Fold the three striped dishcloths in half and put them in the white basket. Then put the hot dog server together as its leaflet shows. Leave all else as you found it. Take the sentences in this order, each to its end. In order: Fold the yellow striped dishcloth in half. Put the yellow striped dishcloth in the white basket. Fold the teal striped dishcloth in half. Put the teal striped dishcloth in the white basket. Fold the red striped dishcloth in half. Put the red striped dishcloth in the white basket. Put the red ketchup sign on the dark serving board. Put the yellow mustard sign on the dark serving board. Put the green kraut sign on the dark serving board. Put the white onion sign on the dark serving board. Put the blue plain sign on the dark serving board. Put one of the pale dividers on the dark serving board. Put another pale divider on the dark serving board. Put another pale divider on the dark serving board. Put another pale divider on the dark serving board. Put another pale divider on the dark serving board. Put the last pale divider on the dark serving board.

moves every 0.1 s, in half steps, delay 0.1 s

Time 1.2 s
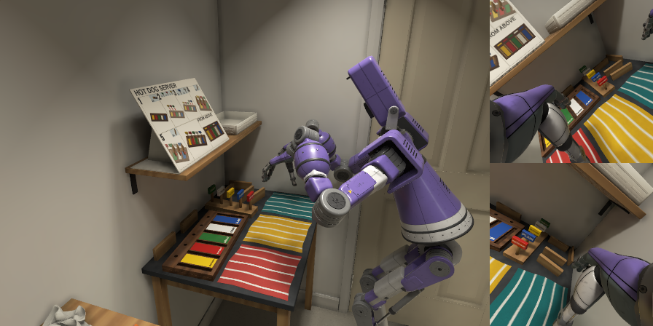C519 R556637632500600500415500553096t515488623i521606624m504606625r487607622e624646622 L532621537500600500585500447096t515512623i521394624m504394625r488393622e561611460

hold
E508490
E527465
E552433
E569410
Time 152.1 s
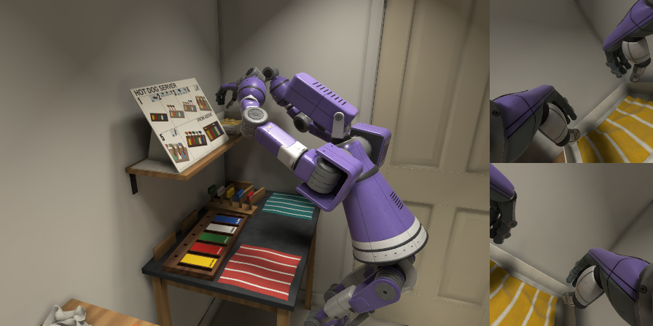C519 R492556662461590520420456541019t515530624i521564625m504563625r488564622e573580622 L478556622464590526573545448017t515469624i521437626m504437625r488437622e506560530

R537488485501500502500 L539486484
R527492488 L527492488
R518496491 L519496492500500500500
R509498495 L509500495
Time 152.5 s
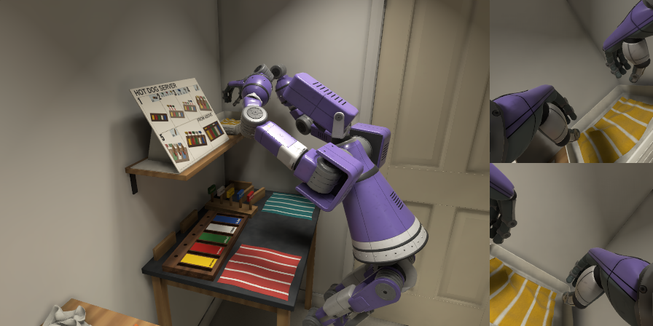C519 R499554659460589521421455541019t515530624i521564625m504563625r488564622e575583624 L484554619463589527572546447017t515469624i521437626m504437625r488437622e505559528

hold
hold
hold
B499500500
B492498500
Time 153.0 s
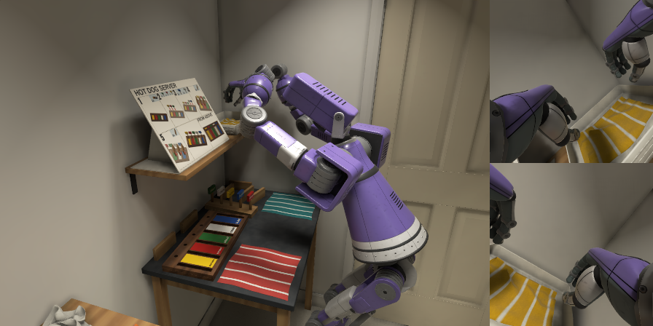C519 R499554658461589521420455541019t515530624i521564625m504563625r488564622e575583624 L485554619463589527572546447017t515469624i521437626m504437625r488437622e505559528

B479494500
R508498498501500502500 B464490500
B453487500
B446485500
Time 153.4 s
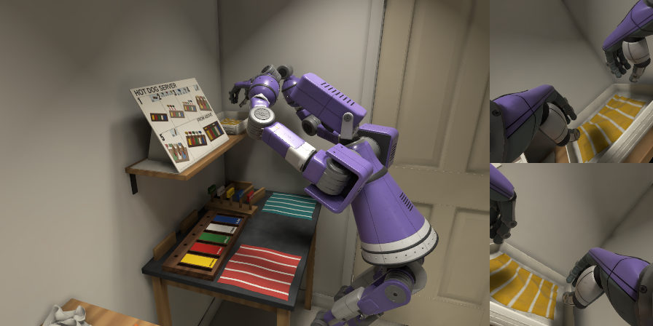C519 R512554653460589521421455541019t515530624i521564625m504563625r488564622e589584619 L497554613463589527572545447017t515469624i521437626m504437625r488437622e518559522

B446484501
B450486501
R495502503 B459489500
B471492500
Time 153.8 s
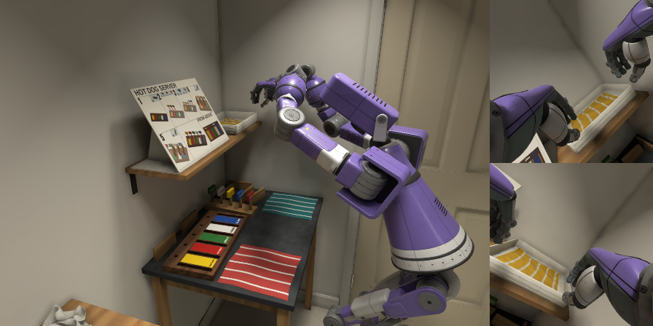C519 R532554645460589521421455541019t515530624i521564625m504563625r488564622e606584612 L518554605463589527572546448017t515469624i521437626m504437625r488437622e535559515

B485496500
L491504505
hold
hold
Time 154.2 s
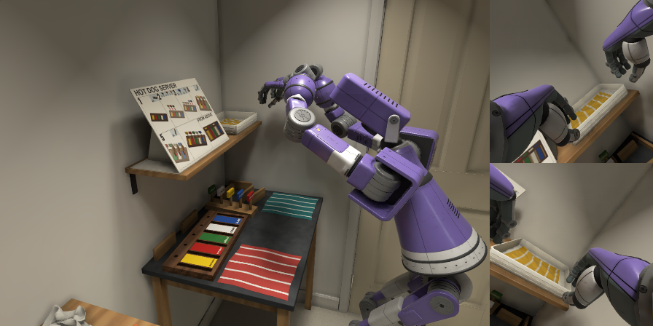C519 R537554643460589521421455541019t515530624i521564625m504563625r488564622e614584609 L522554603463589527572545448017t515469624i521437626m504437625r488437622e543559512

hold
hold
hold
hold
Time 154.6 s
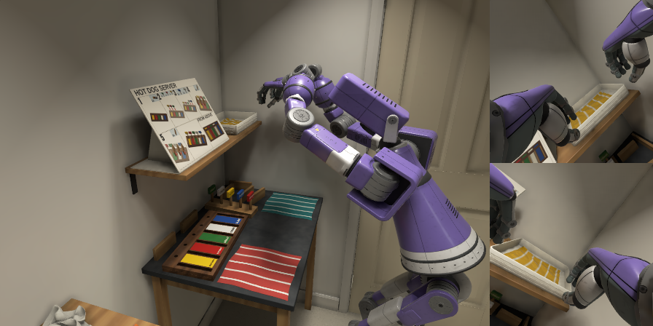C519 R537554642460589521421455541019t515530624i521564625m504563625r488564622e613583609 L523554603463589527572546447017t515469624i521437626m504437625r488437622e543559512

hold
hold
R502502499t500499500m500501500r500501500 L502502499t500501500i500499499m500499500r500499500
R503514501499502498500t500494500i500506500m500506500r500507500 L503514501499500498500t500507500i500493499m500493500r500493500
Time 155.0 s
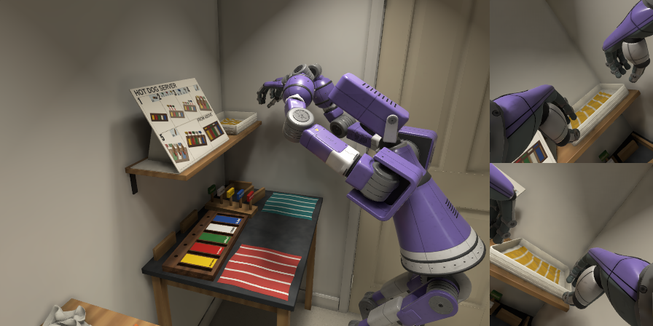C519 R537554642460589521421455541019t515530624i521564625m504564625r488564622e613584609 L523554603463589527572546447018t515469624i521437625m504437625r488436622e543559512

R506532503498502496500t500490500i500510500m500510500r500510500 L505532504498502496500t500511500i500490500m500490500r500490500
R509550504497502495500 L508550507495502496500
R514562504496504493500 L511562508494502494500
R516570505495506491500 L514570509494502492500
